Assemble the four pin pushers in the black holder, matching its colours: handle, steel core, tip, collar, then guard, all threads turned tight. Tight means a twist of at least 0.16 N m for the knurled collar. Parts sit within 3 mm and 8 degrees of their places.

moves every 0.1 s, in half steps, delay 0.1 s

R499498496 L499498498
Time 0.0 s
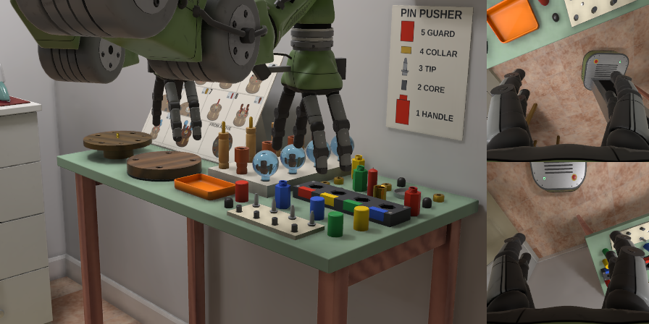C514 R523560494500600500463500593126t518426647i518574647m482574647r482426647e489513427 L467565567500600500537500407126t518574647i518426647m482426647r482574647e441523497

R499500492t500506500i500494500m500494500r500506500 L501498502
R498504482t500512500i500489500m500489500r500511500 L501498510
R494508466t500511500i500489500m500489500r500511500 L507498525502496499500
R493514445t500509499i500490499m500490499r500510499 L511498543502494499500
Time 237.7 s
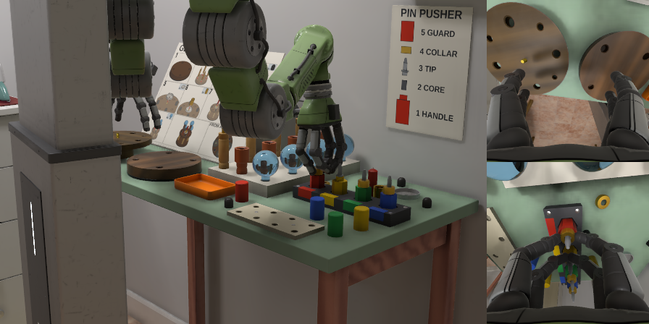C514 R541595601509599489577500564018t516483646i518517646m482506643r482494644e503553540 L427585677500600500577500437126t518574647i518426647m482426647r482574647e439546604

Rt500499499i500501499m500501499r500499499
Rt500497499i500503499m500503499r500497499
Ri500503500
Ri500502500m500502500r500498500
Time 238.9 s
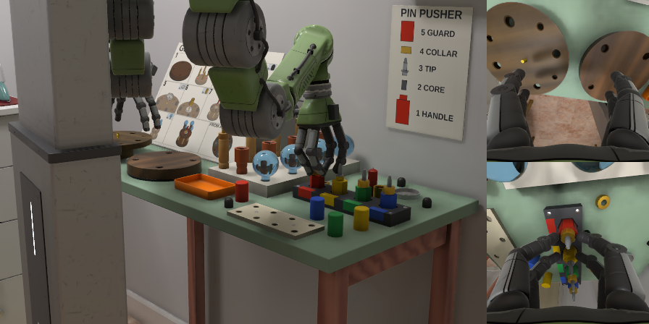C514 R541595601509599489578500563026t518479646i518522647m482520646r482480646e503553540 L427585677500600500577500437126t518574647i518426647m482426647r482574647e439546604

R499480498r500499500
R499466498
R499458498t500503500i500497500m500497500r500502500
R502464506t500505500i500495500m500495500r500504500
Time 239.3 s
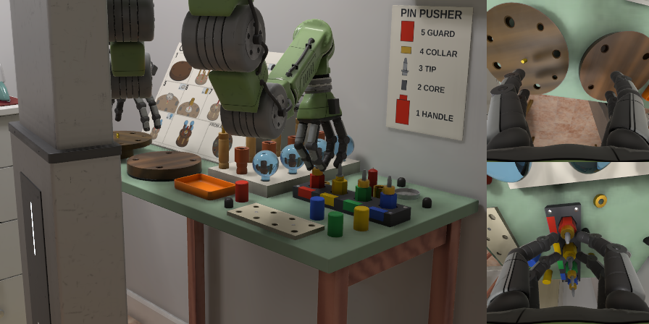C514 R541591601509599489578500563027t518478646i518522647m482521647r482479646e504552541 L427585677500600500577500437126t518574647i518426647m482426647r482574647e439546605

R508478516i500495500m500495500
R514498535503500501500t500505500i500494500m500495500r500504500e515482531
R518518551t500505500i500494500m500495500r500504500e518486538
R521536558503500503500t500505500i500494500m500495500r500504500
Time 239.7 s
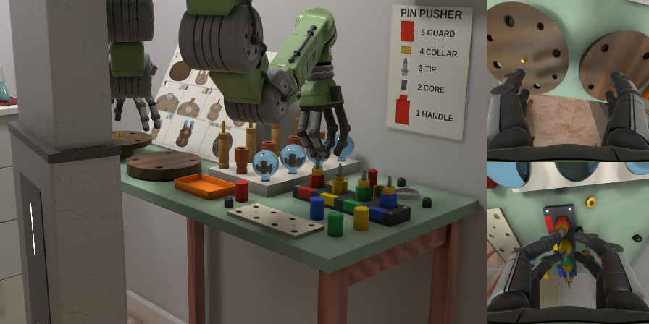C514 R542586605509599489578500563017t518484646i518516647m482516647r482483646e506546545 L427585677500600500578500437126t518574647i518426647m482426647r482574647e439546605

R520550557505500502500t500505500i500494500m500495500r500504500
R514554540t500505500i500494500m500495500r500504500
R507552521504500501500t500505500i500494500m500495500r500504500
R502538506505500502500t500505500i500495500m500495500r500504500
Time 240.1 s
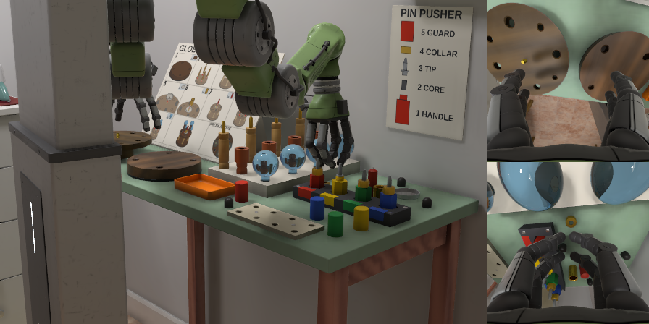C514 R546596617507599490578501563003t518490646i518509647m482510647r482487646e510546554 L427585677500600500577500437126t518574647i518426647m482426647r482574647e439546604

R500524500t500504500m500495500r500504500
R499512498i500497499r500504500
Rr500505500
R499498498t500503499i500494498m500496499r500503499
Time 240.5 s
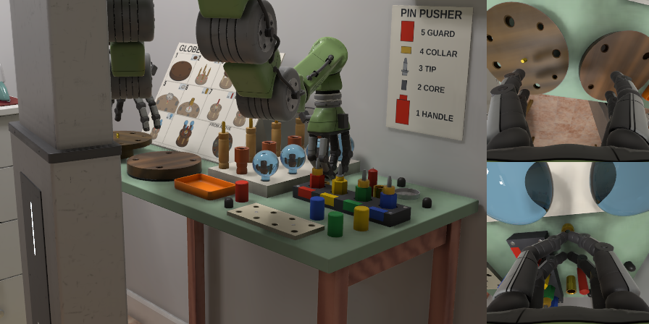C514 R547602618506599492578501563000t518494647i518507648m482506647r482491647e510547554 L427585677500600500577500437126t518574647i518426647m482426647r482574647e439546604

Rt500505498i500492497m500493497r500505498
hold
Ri500493497m500494497
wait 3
Rt500504498m500495498r500504498
Ri500494497
hold
Rm500495497
R499504498
R499508498r500504498
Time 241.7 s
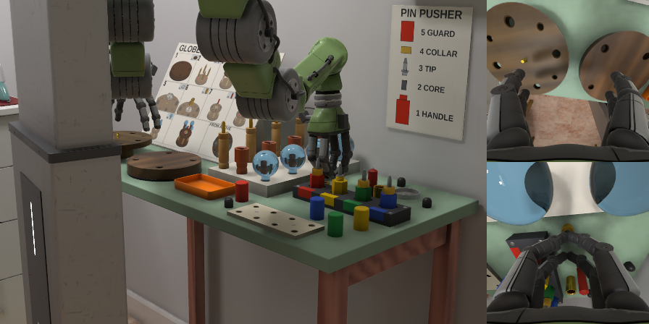C514 R547602618506600492578500563000t518494647i518506647m482504647r482492647e510548554 L427585677500600500577500437126t518574647i518426647m482426647r482574647e439546604

R501510496
R501510496t500503498
R499510498i500494497
R499510498t500505497i500492496m500493497r500506497
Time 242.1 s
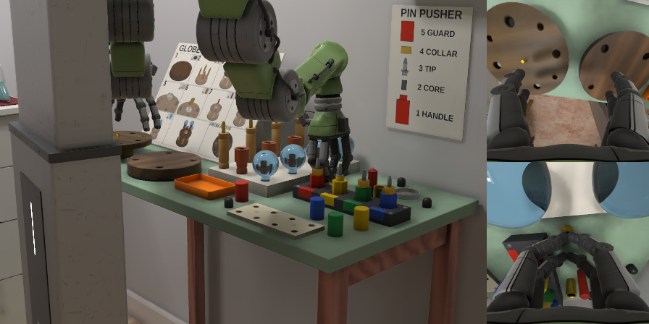C514 R547604618506600492578500563000t518494647i518506647m482504646r482492646e510548554 L427585677500600500577500437126t518574647i518426647m482426647r482574647e439546604

R501510497t500519489i500474484m500475484r500525485
R505510496t500530480i500460468m500460468r500540470
R514508497t500534475i500455461m500456461r500544463
R521508499t500533477m500457463r500543465
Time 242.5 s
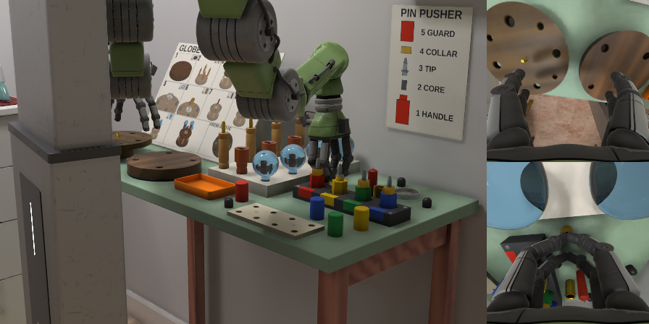C514 R547605619506600493578500563000t518495645i518505646m482503645r482493645e510548554 L427585677500600500577500437126t518574647i518426647m482426647r482574647e439546605

R521506499499500498500i500455462
R516506497
R508506497
hold
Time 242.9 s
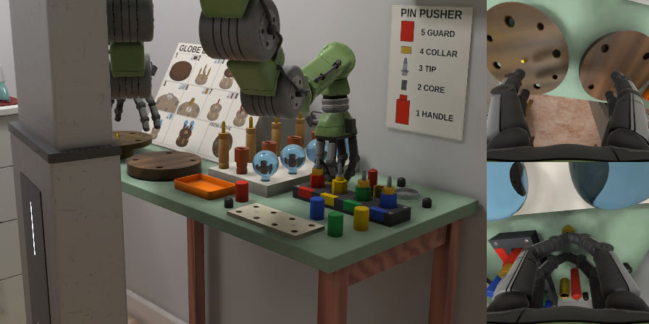C514 R551605619506600493578500563000t518496645i518505646m482503645r482494645e512547555 L427585677500600500577500437126t518574647i518426647m482426647r482574647e439546605

R501502496
R501496496
R499494496
Rt501530481i500457467m500460468r500540470
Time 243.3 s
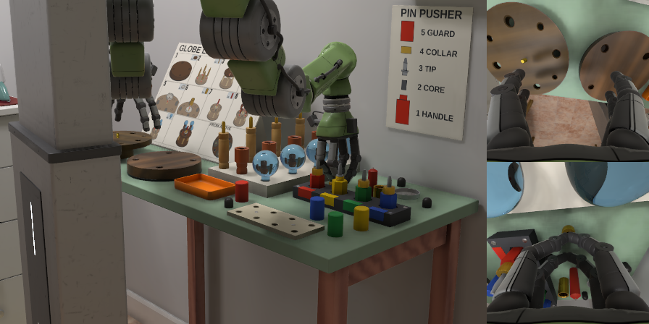C514 R552605619506600493578500563000t518496645i518505646m482503645r482494645e512546555 L427585677500600500577500437126t518574647i518426647m482426647r482574647e439546605

Rt501532478i500455463m500457464r500543466
Rt500532477i500454461m500457463r500543465
hold
R501494497500498500500
R501484497500494500500
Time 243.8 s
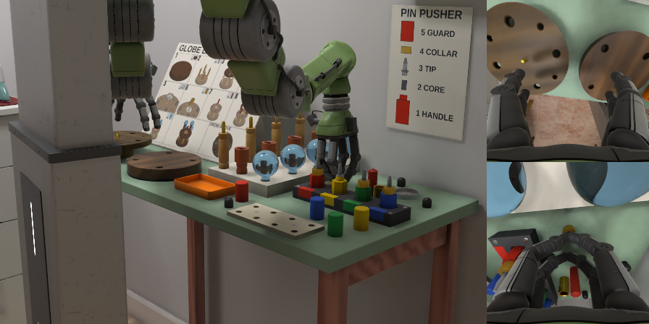C514 R552604619506600492578500563000t518497645i518505646m482503645r482494645e512546555 L427585677500600500577500437126t518574647i518426647m482426647r482574647e439546604

R499474498499478498500t501529480i500458466m500461468r500539470
R497464499499458498500t501524484i500464474m500467475r500533477
R492458496497444499500t500517488i500471480m500474481r500526483
R487458492497436499500t500499496i500493493m500496494r500506494
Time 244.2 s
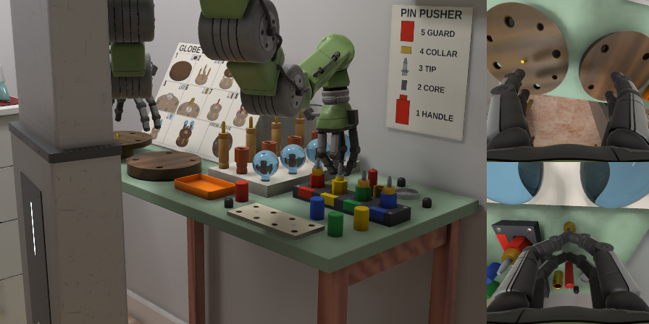C514 R552599619509599493566499576000t518496645i518506646m482503645r482494645e512546555 L427585677500600500577500437126t518574647i518426647m482426647r482574647e439546604

R478466486499440498500t500481500i500516500m500518501r500485501
R472476480499452498500t500478501i500523502m500524502r500479502
R475490483499462498500t500483502i500521503m500521503
R487506492497466499500i500510501m500511501r500490501
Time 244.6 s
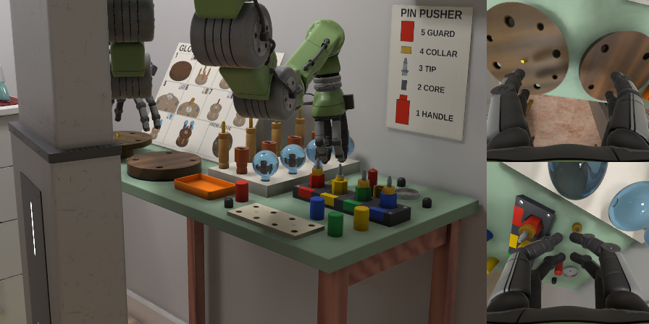C514 R548592617512599497528499596019t518480645i518516645m482516645r482484645e508547551 L427585677500600500577500437126t518574647i518426647m482426647r482574647e439546604

R510522509497456499500t500500501m500503501
R529532528500444500500r500500501
R533534533502440499500i500499500m500499500r500501500
R526536527501442497500t500501500
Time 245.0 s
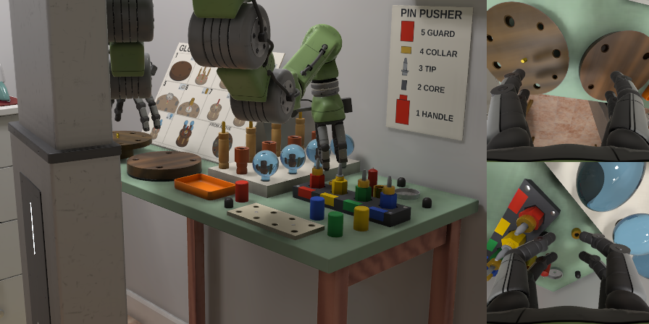C514 R549596619513599500494500600035t518474646i518526647m482526647r482474646e508548551 L427585677500600500577500437126t518574647i518426647m482426647r482574647e439546605

R516528516501456497500m500498499r500502500
R506520506503472497500t500501500i500499500
R501510502504486499500m500499500
hold
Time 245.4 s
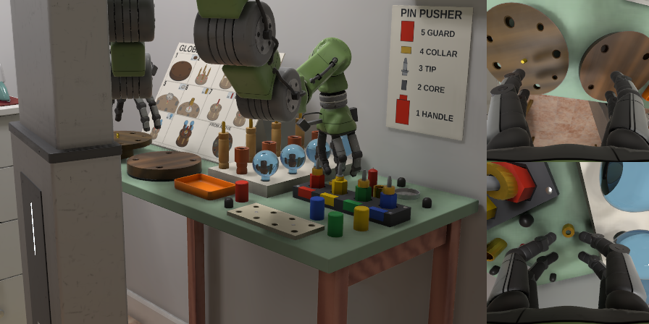C514 R553602624514599506461500592033t518475646i518525646m482525646r482475646e510548552 L427585677500600500577500437126t518574647i518426647m482426647r482574647e439546604

R499500498500500500500t500501500i500499500m500499500r500501500
Rm500499500
hold
R501500497
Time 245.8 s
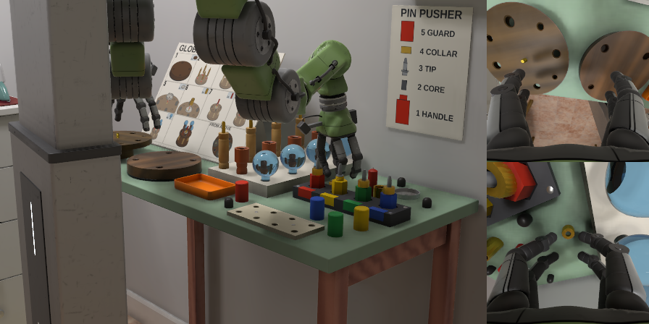C514 R553603624514599506459500591031t518476646i518524646m482524646r482476647e510548552 L427585677500600500577500437126t518574647i518426647m482426647r482574647e439546604

R502504499
R502510499
R500516500
R499518498
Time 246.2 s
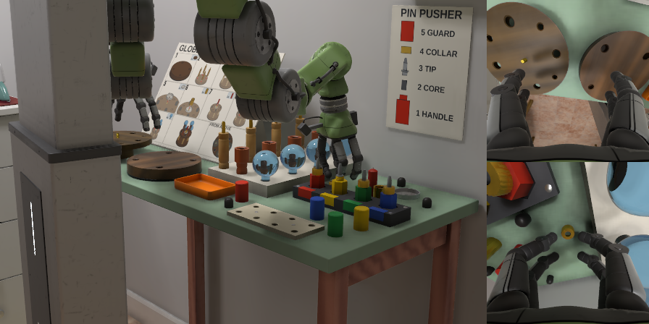C514 R553605625514599506459500591031t518477646i518523646m482524646r482477647e510548552 L427585677500600500577500437126t518574647i518426647m482426647r482574647e439546604

R499514498t500501500i500500501m500499500r500501500
R497512499t500506500i500496501m500494500r500507500
R497506499t500512500i500492501m500488500r500512500
Rt500510500i500496500
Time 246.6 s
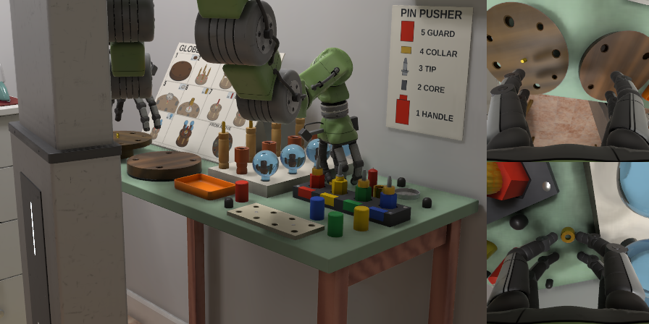C514 R554607625513599506459500591024t518478646i518519646m482522646r482478647e510548552 L427585677500600500577500437126t518574647i518426647m482426647r482574647e439546605

Rt500499500i500501500m500495500r500505500
Rt500504498i500495498m500498499r500502499
Rt500510496i500485495m500491496r500509496
Rt500517494i500478491m500483492r500517492
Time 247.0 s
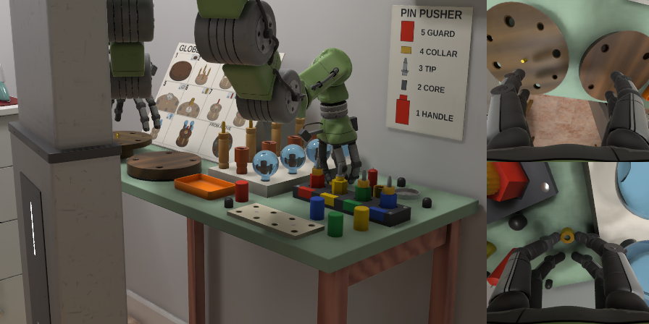C514 R553607625513599506459500591019t518482647i518517647m482513646r482488646e510548552 L427585677500600500578500437126t518574647i518426647m482426647r482574647e439546605

Rt500518493i500475489m500482491r500519491
Rt500518492i500475489
Rr500513493
hold
R499496498500496500500
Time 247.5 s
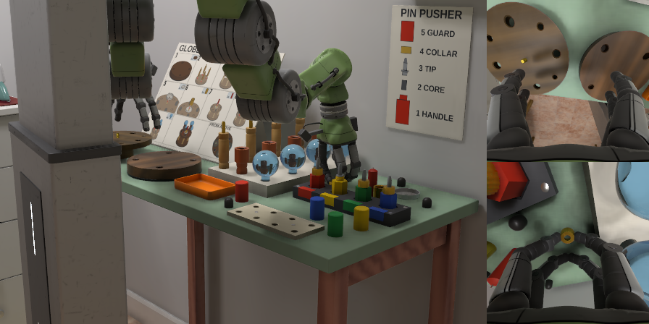C514 R553608625514599506459500591017t518484647i518516646m482506643r482495643e510548552 L427585677500600500577500437126t518574647i518426647m482426647r482574647e439546605

R497490499500490500500
R497478497502472499500
R496470495502452499500
R493466492500434500500
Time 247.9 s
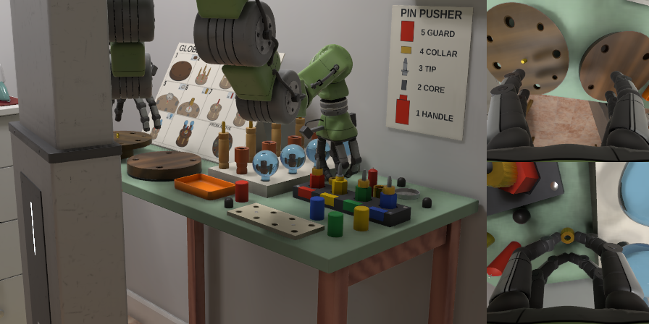C514 R553605625512599508445500584017t518484647i518516647m482506643r482495643e510548551 L427585677500600500577500437126t518574647i518426647m482426647r482574647e439546605

R489466487500418500500
R490466484500410500500
R489470481499408498500
R488472479499406498500
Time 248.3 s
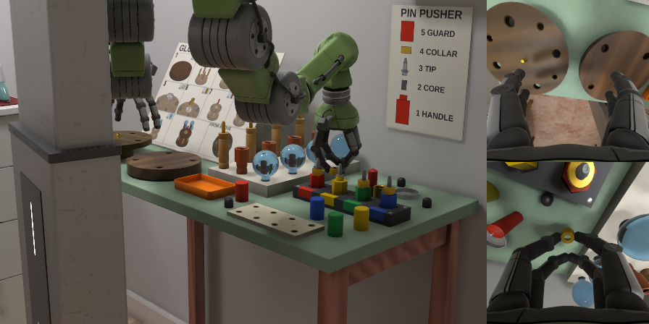C514 R551597623506599514407500537017t518484647i518516647m482506643r482495643e510548548 L427585677500600500577500437126t518574647i518426647m482426647r482574647e439546604

R487476475498406501500
R487476475498406501500
R486476473500406500500
R487478469500406500500
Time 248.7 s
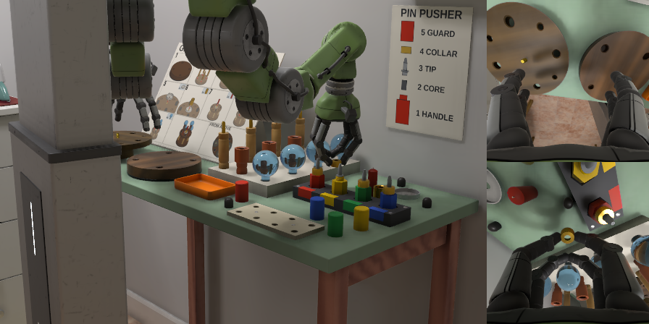C514 R548592618495599514406500467017t518484647i518516647m482506643r482495643e510547545 L427585677500600500577500437126t518574647i518426647m482426647r482574647e439546605

R488480466500406500500
R491478467500406500500
R492478465500406500500
R493480462497406499500
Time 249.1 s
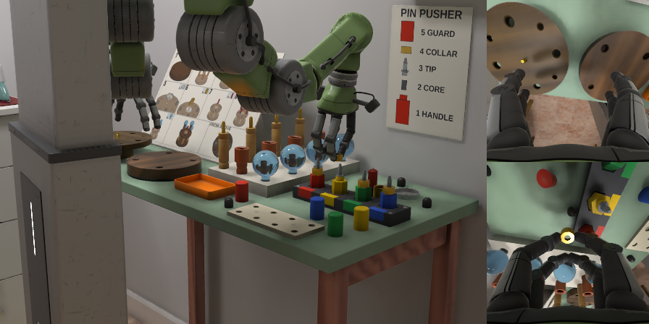C514 R545587611487599508450501413017t518484647i518516647m482506643r482495643e511543543 L427585677500600500577500437126t518574647i518426647m482426647r482574647e439546605

R497482461497406499500
R499480460500406500500
R500480458500406500500
R502482457500406500500
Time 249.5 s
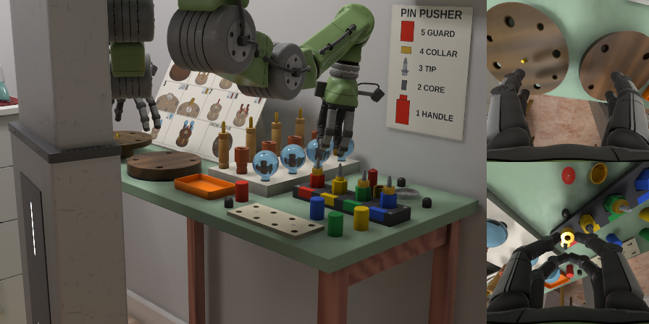C514 R545583602486599498518501402017t518484647i518516647m482506643r482495643e510536541 L427585677500600500577500437126t518574647i518426647m482426647r482574647e439546605

R504484456498406501500
R506492456498410501500
R508502455500412500500
R506514464500422500500
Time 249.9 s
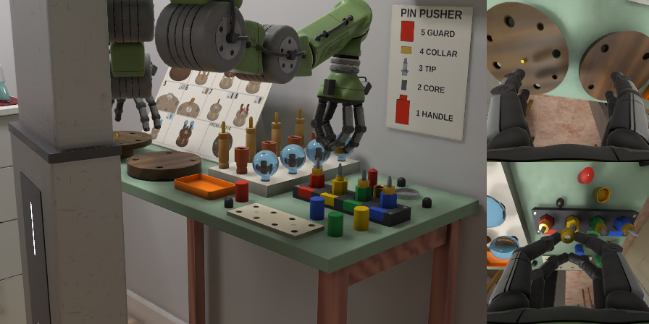C514 R546581593491599489577500436017t518484647i518516647m482506643r482495643e508528538 L427585677500600500577500437126t518574647i518426647m482426647r482574647e439546605

R505526479500434500500
R505530490499456498500
R502526495
R499514498500496500500
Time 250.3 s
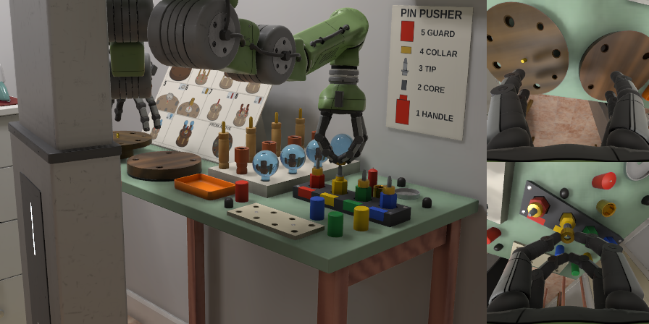C514 R547587588496599486596500473017t518484647i518516647m482506643r482495643e505528534 L427585677500600500577500437126t518574647i518426647m482426647r482574647e439546605

R499504498
hold
hold
hold
R499500498
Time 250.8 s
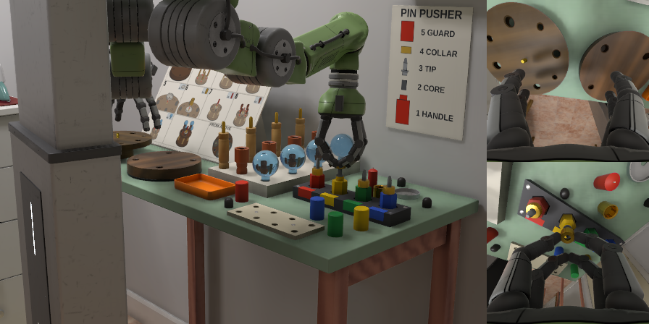C514 R547588588496599486596500473017t518484647i518516647m482506643r482495643e505529534 L427585677500600500577500437126t518574647i518426647m482426647r482574647e439546605

R499502496
R499504496
R499508496
R499508498
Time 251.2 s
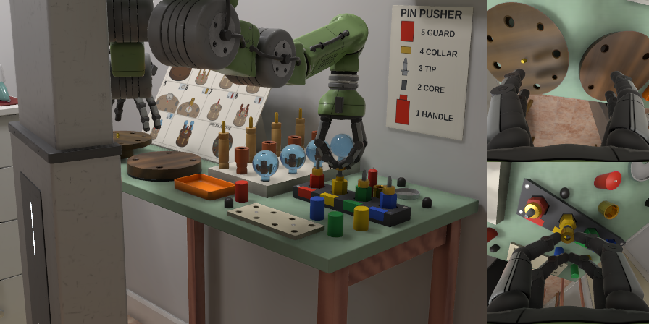C514 R547589588496599486596500473017t518484647i518516647m482506643r482495643e505530534 L427585677500600500577500437126t518574647i518426647m482426647r482574647e439546605

R499508498
R499508498
R499508498
R499506498
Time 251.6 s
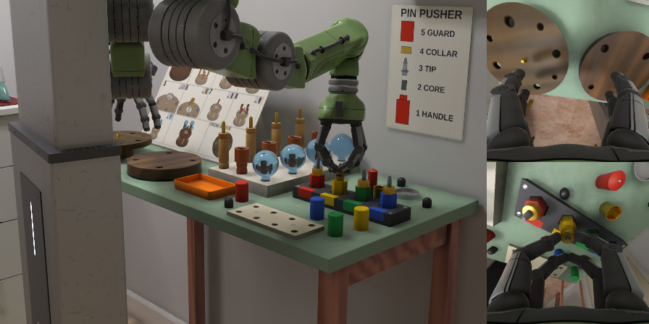C514 R547591588496599486596500473017t518484647i518516647m482506643r482495643e505531534 L427585677500600500577500437126t518574647i518426647m482426647r482574647e439546605

R499506498
R499508498
R499508496
R499506496
